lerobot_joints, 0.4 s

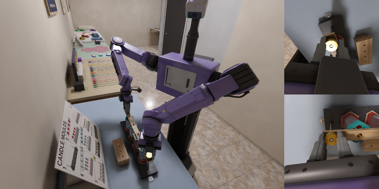R joints 137 57 35 135 77 76 -118, 367 -220 143, 0 0 -100, 33 94 0, 27. L joints 123 15 39 89 -32 -66 98, 536 110 142, 0 0 -100, 55 -83 0, 27. Torso joints 768. Base. Camera 872 341 718, -65 -55 -52, -66 75 3
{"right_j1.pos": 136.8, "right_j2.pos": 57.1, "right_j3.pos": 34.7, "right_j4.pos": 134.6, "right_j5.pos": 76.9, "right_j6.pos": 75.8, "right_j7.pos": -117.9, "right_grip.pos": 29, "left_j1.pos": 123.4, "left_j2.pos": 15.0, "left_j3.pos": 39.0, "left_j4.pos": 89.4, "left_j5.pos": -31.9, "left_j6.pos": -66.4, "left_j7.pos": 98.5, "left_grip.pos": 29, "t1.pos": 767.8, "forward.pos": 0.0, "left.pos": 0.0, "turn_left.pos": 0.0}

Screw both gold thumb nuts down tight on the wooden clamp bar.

{"right_j1.pos": 133.5, "right_j2.pos": 59.8, "right_j3.pos": 38.2, "right_j4.pos": 134.6, "right_j5.pos": 74.2, "right_j6.pos": 78.9, "right_j7.pos": -58.4, "right_grip.pos": 0, "left_j1.pos": 115.2, "left_j2.pos": 23.1, "left_j3.pos": 51.5, "left_j4.pos": 89.8, "left_j5.pos": -43.0, "left_j6.pos": -76.0, "left_j7.pos": 47.6, "left_grip.pos": 0, "t1.pos": 767.7, "forward.pos": 0.0, "left.pos": 0.0, "turn_left.pos": 0.0}
